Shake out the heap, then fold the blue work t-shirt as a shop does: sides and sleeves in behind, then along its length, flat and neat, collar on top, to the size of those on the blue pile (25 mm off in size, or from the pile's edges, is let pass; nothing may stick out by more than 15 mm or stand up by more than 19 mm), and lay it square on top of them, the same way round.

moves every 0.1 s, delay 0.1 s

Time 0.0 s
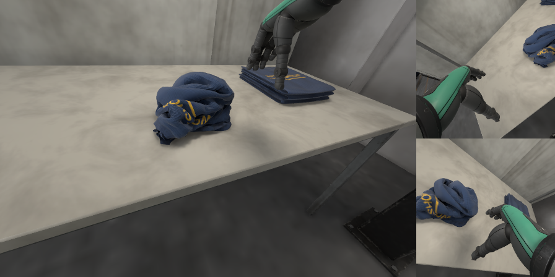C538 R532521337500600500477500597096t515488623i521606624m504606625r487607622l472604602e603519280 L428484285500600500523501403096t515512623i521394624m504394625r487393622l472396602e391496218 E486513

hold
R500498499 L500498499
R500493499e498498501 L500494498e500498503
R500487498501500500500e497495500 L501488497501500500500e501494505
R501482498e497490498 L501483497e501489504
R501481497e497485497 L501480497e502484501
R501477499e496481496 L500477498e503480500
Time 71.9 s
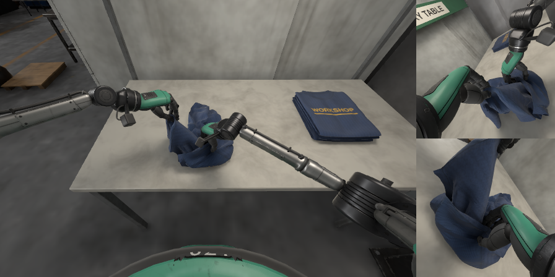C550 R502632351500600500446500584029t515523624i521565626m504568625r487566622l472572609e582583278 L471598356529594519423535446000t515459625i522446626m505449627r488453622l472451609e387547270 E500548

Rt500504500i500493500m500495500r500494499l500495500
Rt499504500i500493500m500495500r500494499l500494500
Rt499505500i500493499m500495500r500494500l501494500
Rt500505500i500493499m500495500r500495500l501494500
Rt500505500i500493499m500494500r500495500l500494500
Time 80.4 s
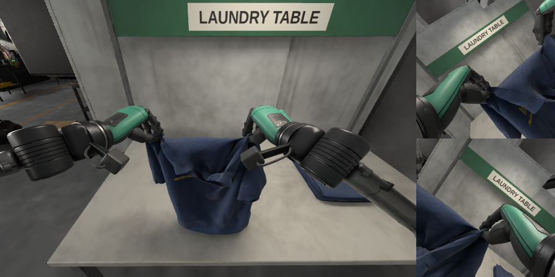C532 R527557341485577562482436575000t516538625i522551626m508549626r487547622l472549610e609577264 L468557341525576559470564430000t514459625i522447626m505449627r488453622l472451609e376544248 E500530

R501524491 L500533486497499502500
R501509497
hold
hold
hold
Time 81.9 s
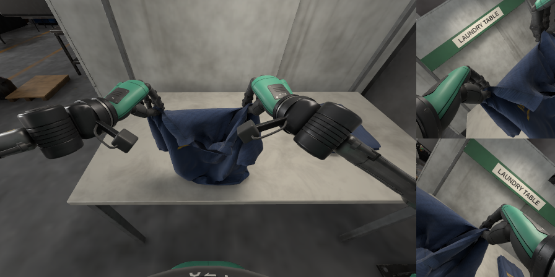C549 R527562340486579559482439577000t516538625i522551626m508549626r487547622l472549610e611573261 L468564338523579556470561427000t514459625i522447626m505449627r488453622l472451609e376540248 E500546

hold
hold
hold
hold
hold
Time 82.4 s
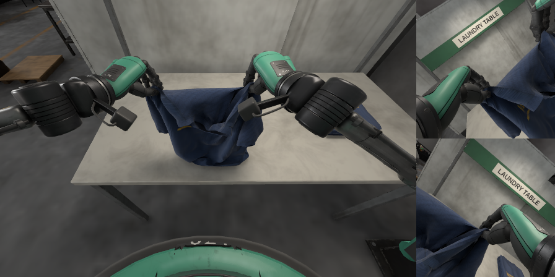C552 R527560341486579559482439577000t516538625i522551626m508549626r487547622l472549610e611572262 L468562339523579556470561427000t514459625i522447626m505449627r488453622l472451609e376538249 E500550

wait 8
Ri497483493
Ri498507502
Ri498507502
Ri498507502
Ri499507501
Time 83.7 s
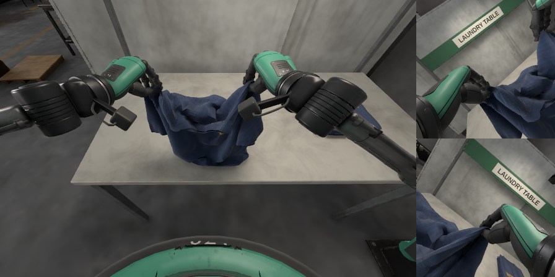C552 R528560341486579559482439577000t518544623i522558628m508551627r487547622l472549610e611572262 L468562339523580556470561426000t514459625i522447626m505449627r488453622l472451609e376538249 E500550

Ri499507500
Ri499507500
Ri499507501
Ri500507501
Ri500507500
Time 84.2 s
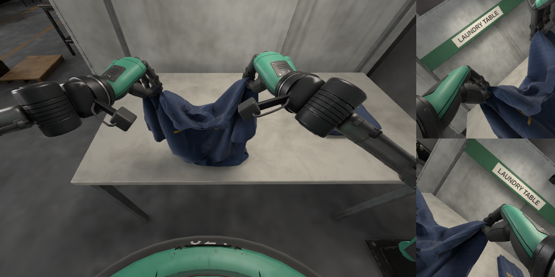C552 R528561341486580559482439578000t522555618i521571629m508551626r487547622l472549610e611572262 L468563339523580556470560426000t514459625i522447626m505449627r488453622l472451609e376538249 E500550

Ri500507500
Ri500507500
Ri500507499
Ri500507499
Ri500507499
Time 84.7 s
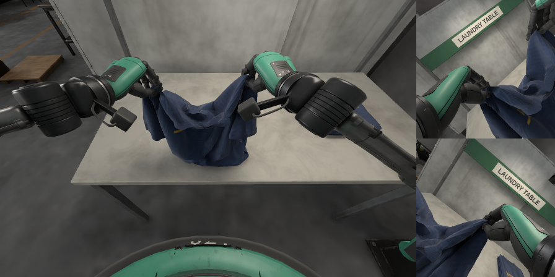C552 R528561341486580559482439578000t524560616i521581629m507550626r487547622l472549610e611572262 L468563339523580556470560426000t514459625i522447626m505449627r488453622l472451609e376538249 E500550

Ri500507499
Ri500507499
Ri500507499
Ri500507499
Ri500507499
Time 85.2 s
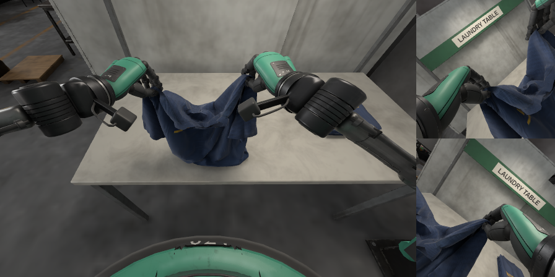C552 R528561341486580559482439578000t524560616i521584629m507550626r487547622l472549610e611572262 L468563339523580556470560426000t514459625i522447626m505449627r488453622l472451609e376538249 E500550

Ri500507499
Ri500507499
Ri500507499
Ri500507498
Ri500507498
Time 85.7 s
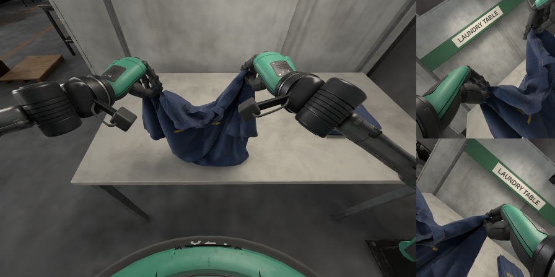C552 R528561341486580559482439578000t524568610i521593628m506543622r487547622l472549610e611572262 L468563339523580556470560426000t514459625i522447626m505449627r488453622l472451609e376538249 E500550

hold
Ri501507498
hold
hold
hold
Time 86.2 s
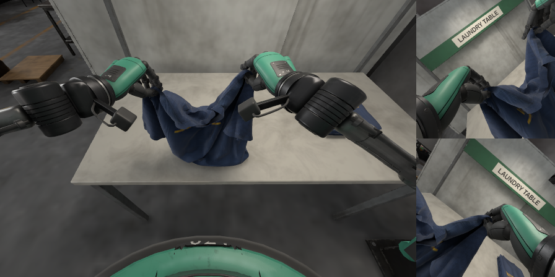C552 R528561341486580559482439578000t524569610i522597627m506542622r487547622l472549610e611572262 L468563339523580556470560426000t514459625i522447626m505449627r488453622l472451609e376538249 E500550

hold
hold
hold
hold
hold
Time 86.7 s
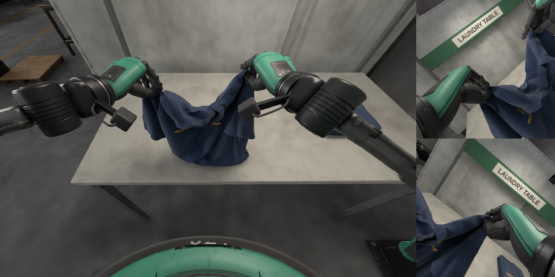C552 R528561341486580559482439578000t524569609i522597627m506542622r487547622l472549610e611572262 L468563339523580556470560426000t514459625i522447626m505449627r488453622l472451609e376538249 E500550

hold
hold
hold
hold
hold
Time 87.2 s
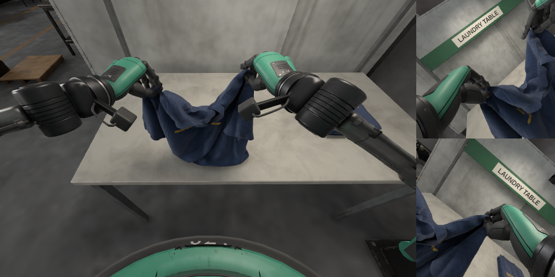C552 R528561341486580559482439578000t524569609i522597627m506542622r487547622l472549610e611572262 L468563339523580556470560426000t514459625i522447626m505449627r488453622l472451609e376538249 E500550

hold
Ri499507498
Ri500506499
Ri500487503
Ri503484504
Ri503484503
Ri501483501
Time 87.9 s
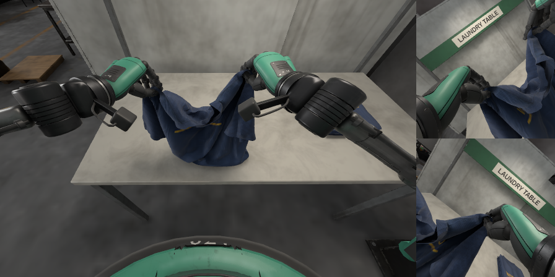C552 R528561341486580559482439578000t524570609i523590628m506541622r487547622l472549610e611572262 L468563339523580556470560426000t514459625i522447626m505449627r488453622l472451609e376538249 E500550

Ri499484501
Ri499484500
Ri499483500
hold
Ri499484500
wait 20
Rt496502498
Rt493490507
Ri499483500
Rt493492505i499484499
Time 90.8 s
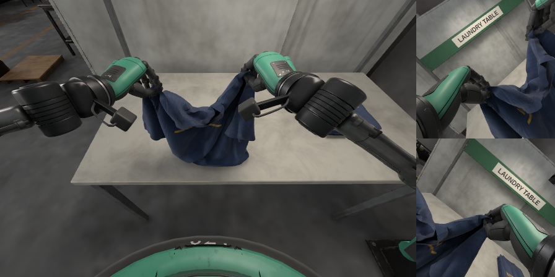C552 R528561341486580559482439578000t524565612i524580629m505537619r487547622l472549610e611572262 L468563339523580556470560426000t514459625i522447626m505449627r488453622l472451609e376538249 E500550

Ri498484498
Ri498484498
Ri498484498
Ri499484497
hold
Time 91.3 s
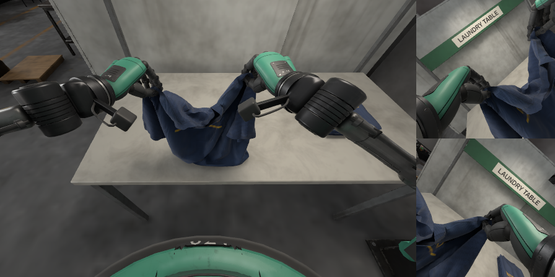C552 R528561341486580559482439578000t523562613i523574629m504535618r487547622l472549610e611572262 L468563339523580556470560426000t514459625i522447626m505449627r488453622l472451609e376538249 E500550

Ri498484497
Ri498484497
hold
hold
hold
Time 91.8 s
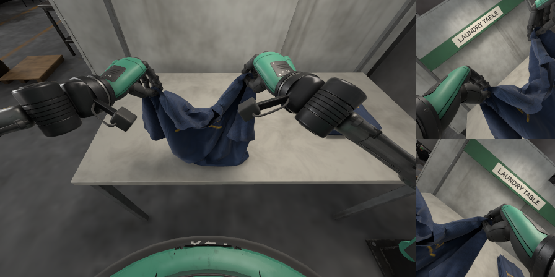C552 R528561341486580559482439578000t523561613i523573629m504535618r487547622l472549610e611572262 L468563339523580556470560426000t514459625i522447626m505449627r488453622l472451609e376538249 E500550

hold
hold
hold
hold
hold
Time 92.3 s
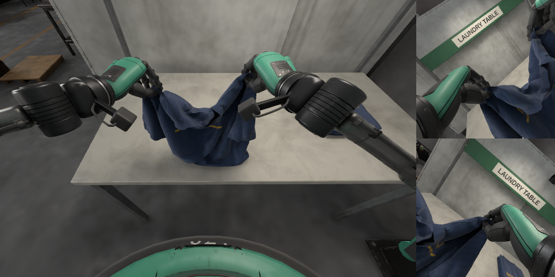C552 R528561341486580559482439578000t523561613i523573629m504535618r487547622l472549610e611572262 L468563339523580556470560426000t514459625i522447626m505449627r488453622l472451609e376538249 E500550

Rt492490507
Rt489479511
Rt489479510i498484497
Ri499484496
Ri499485495
Ri499487495
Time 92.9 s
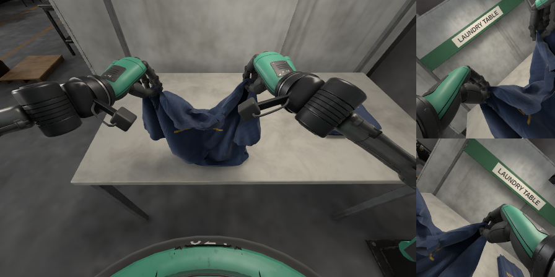C552 R528561341486580559482439578000t520544623i522559626m504534617r487547622l472549610e611572262 L468563339523580556470560426000t514459625i522447626m505449627r488453622l472451609e376538249 E500550

hold
Ri498489495
hold
hold
Ri500490495
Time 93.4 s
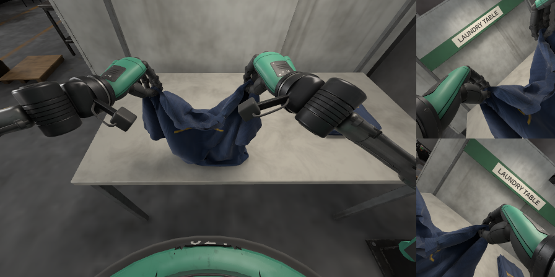C552 R528561341486580559482439578000t519539624i521554624m504534617r487547622l472549610e611572262 L468563339523580556470560426000t514459625i522447626m505449627r488453622l472451609e376538249 E500550

hold
Rt496500500i500495498m501509506
Rt497508497i499502501m500513508r500501500l500501500
Rt498522491i498495498m500510506
Rt500533482i498486494m500504502
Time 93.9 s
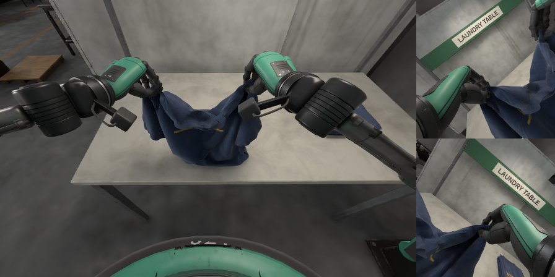C552 R528561341486580559482439578000t520540624i521555624m505539620r487548622l472549610e611572262 L468563339523580556470560426000t514459625i522447626m505449627r488453622l472451609e376538249 E500550

Rt500533481i499482492m500497498
hold
Rt500531482
Ri494483492
hold
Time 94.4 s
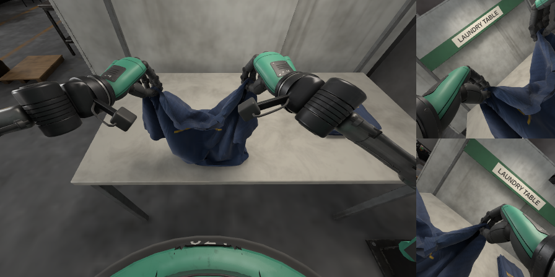C552 R528561341486580559482439578000t522545622i527556625m506543622r487548622l472550610e611572262 L468563339523580556470560426000t514459625i522447626m505449627r488453622l472451609e376538249 E500550

Rm499496498
Ri498481492
hold
hold
hold
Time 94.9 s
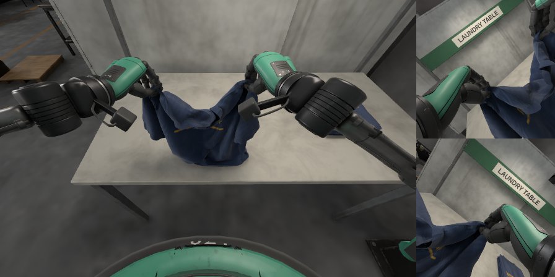C552 R528561341486580559482439578000t521546622i517558625m505539620r487548622l472550610e611572262 L468563339523580556470560426000t514459625i522447626m505449627r488453622l472451609e376538249 E500550

hold
hold
hold
hold
hold
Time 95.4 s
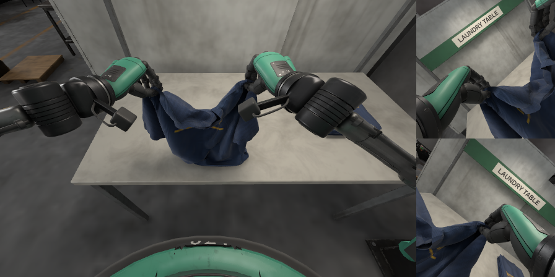C552 R528561341486580559482439578000t521546622i517558625m505539620r487548622l472550610e611572262 L468563339523580556470560426000t514459625i522447626m505449627r488453622l472451609e376538249 E500550

hold
hold
hold
hold
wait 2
R503482507502501500500 L498482508502499499500
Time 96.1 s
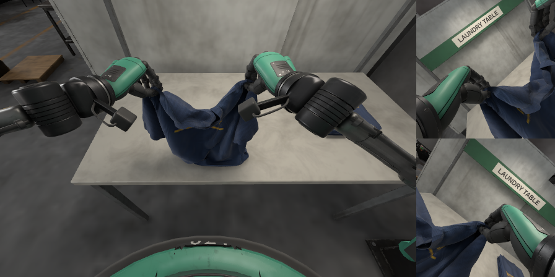C552 R528561341486580559482439578000t521546622i517558625m505539620r487548622l472550610e611572262 L468563339523580556470560426000t514459625i522447626m505449627r488453622l472451609e376538249 E500550

R506464514505502500500 L497464516505497498500
R508454519506502501500 L496452521506496498500e502491512
R508455520506502501500 L497453521506496498500
R508455520507502501500e494487521 L496452521506496498500
R507454518507502501500e493485520 L497453520506496498500
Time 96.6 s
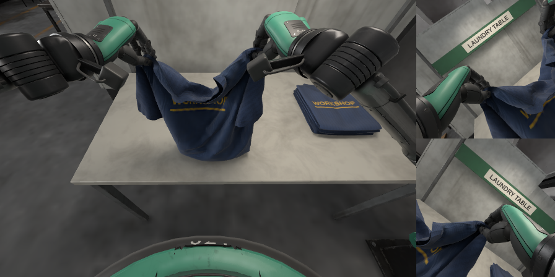C552 R531542348487574566485433573000t521546622i517558625m505539620r487548622l472550610e609568269 L466544347522575563475567430000t514459625i522447626m505449627r488453622l472451609e377535253 E500550

R507454518507503501500e493485520 L496452520507496498500
R507455518507503502500 L496452520507496498500
R508455519507502502500 L496453520507496498500
R508455519507502501500 L496452519507496498500
R508453515506502501500 L496452516506496498500
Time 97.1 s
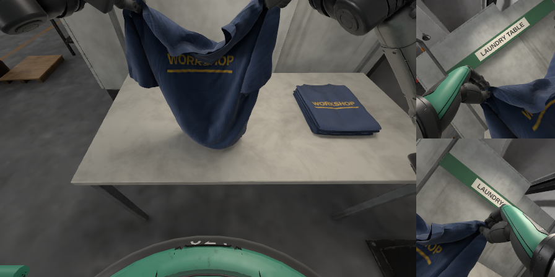C552 R534520358488566574490425565000t521546622i517558625m505539620r487548622l472550610e605561279 L464521358520567572482575436000t514459625i522447626m505449627r488453622l472451609e380533262 E500550

R506451511506502501500 L496451512505495498500
R506450509506501501500 L496450509506495499500
R506450509505502500500 L495450509506495499500
R506450509505502500500e491473516 L495450509506495499500
R506450509505502501500e491472514 L495451510505494499500e513482516
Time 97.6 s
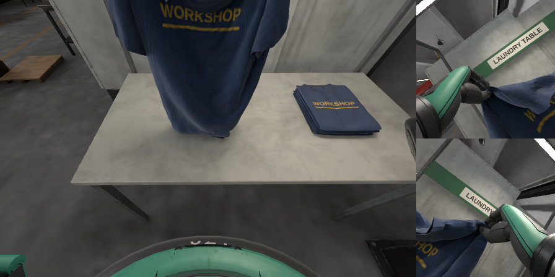C552 R538495364490559580492420559000t521546622i517558625m505539620r487548622l472550610e599551289 L461496364515559579489581442000t514459625i522447626m505449627r488453622l472451609e385528271 E500550

R506451509506501501500 L496451510505494499500
R507450509506501501500t499528484 L496450509505495500500
R506451509506502500500 L496451509506495500500
R506453508505502500500 L495453508506495499500
R503469505504501500500 L497469506
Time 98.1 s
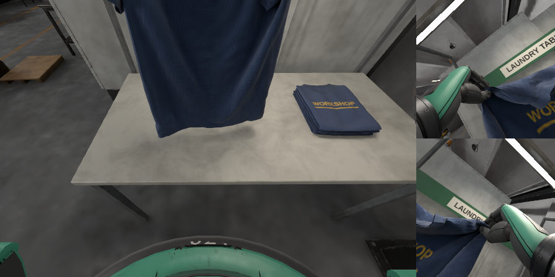C552 R540471369492552585494415552000t521547622i517558625m505539620r487548622l472550610e593537296 L459471369508552585494585448000t514459625i522447626m505449627r488453622l472451609e393519279 E500550

hold
hold
hold
hold
hold
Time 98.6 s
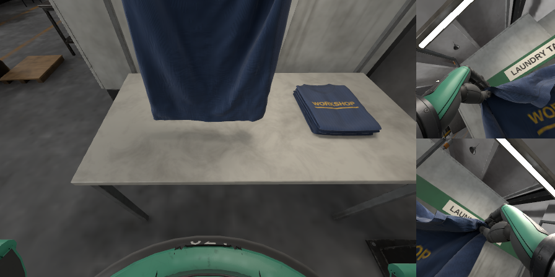C552 R541465370492550586495413550000t521547622i517558625m505539620r487548622l472550610e591533297 L459466370507550586496586450000t514459625i522447626m505449627r488453622l472451609e396517282 E500550

L500499499 E500498
E500483
E500455
E500423
E500400
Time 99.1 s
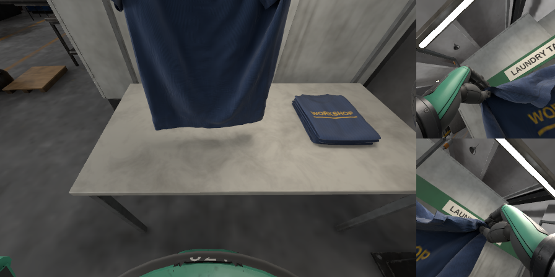C547 R541467369492550586495413550000t521547622i517558625m505539620r487548622l472550610e591535296 L459467369507550586496586450000t514459625i522447626m505449627r488453622l472451609e396518281 E500545

E500398
E500418
hold
hold
hold
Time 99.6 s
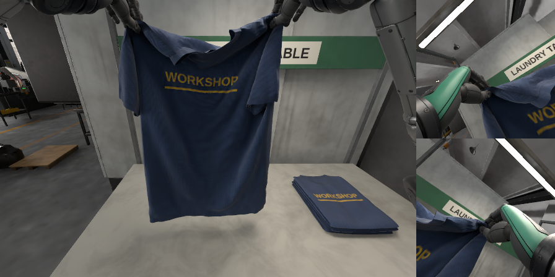C523 R541477366492550586495413550000t521547622i517558625m505539620r487548622l472550610e591544293 L458477365507550586496586450000t514459625i522447626m505449627r488453622l472451609e396528277 E500521

hold
hold
hold
hold
hold
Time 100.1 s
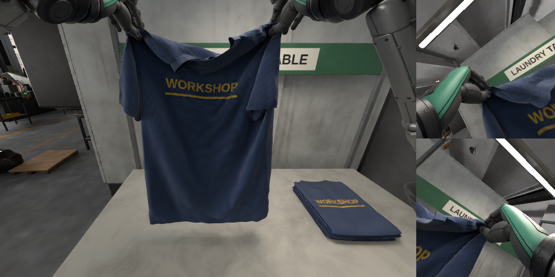C522 R541477366492550586495413550000t521547622i517558625m505539620r487548622l472550610e591544293 L458477365507550586496586450000t514459625i522447626m505449627r488453622l472451609e396528277 E500520

hold
hold
hold
hold
hold
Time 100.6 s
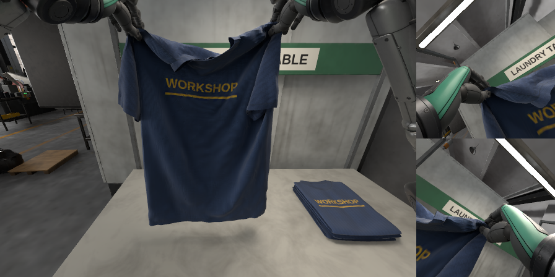C522 R541477366492550586495413550000t521547622i517558625m505539620r487548622l472550610e591544293 L458477365507550586496586450000t514459625i522447626m505449627r488453622l472451609e396528277 E500520

hold
hold
hold
hold
hold
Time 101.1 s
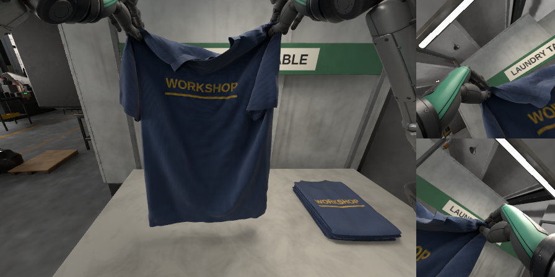C522 R541477366492550586495413550000t521547622i517558625m505539620r487548622l472550610e591544293 L458477365507550586496586450000t514459625i522447626m505449627r488453622l472451609e396528277 E500520

hold
hold
hold
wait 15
R502500499496498500500 L498500500496503501500
R504500500492496499500 L496500500493507502500
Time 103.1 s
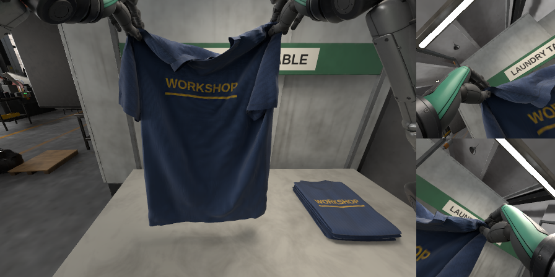C522 R541477366492550586495413550000t521547622i517558625m505539620r487548622l472550610e591544293 L458477365507550586496586450000t514459625i522447626m505449627r488453622l472451609e396528277 E500520

R505500500490495499500 L494500500491510503500e496494494
R505501500490495498500 L494500500490510503500e497492494
R505501500490495498500 L494500500490510502500
R505501501490495498500 L494500500490510502500
R505500501490495499500 L495500501491510502500
